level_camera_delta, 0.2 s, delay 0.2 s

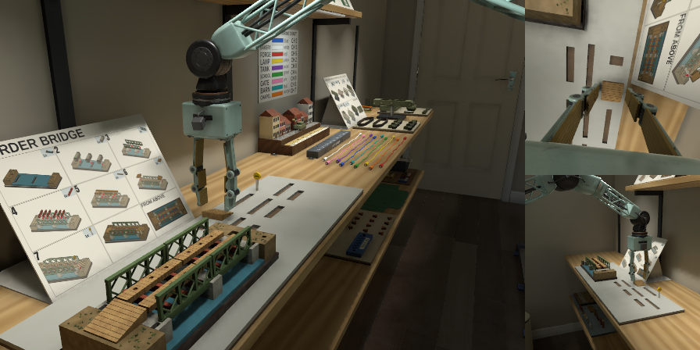R -118 366 1019, 0 100 1, -89 0 45, 68. Camera 430, 0 29 96, 100 0 0

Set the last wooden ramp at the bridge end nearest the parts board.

R500507500500500500500
